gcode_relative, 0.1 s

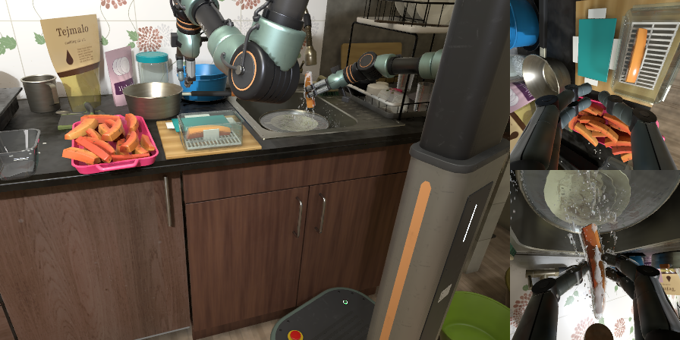R 532 -253 885, 83 24 -50, -28 96 0, 16, tips 0 -15 145, 12 17 146, -12 20 147. L 503 260 998, 41 -12 -91, -87 25 -42, 9, tips 0 13 145, 12 -13 147, -12 -13 147. Base. Camera -384 722 1238, 70 -55 -46, -61 -79 3

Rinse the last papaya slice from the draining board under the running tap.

T1 G91 G1 X0.0 Y0.0 Z0.0 A0.0 B0.0 C0.0 S1.7
T2 G91 G1 X0.0 Y0.0 Z0.0 A0.0 B0.0 C0.0 S9.0
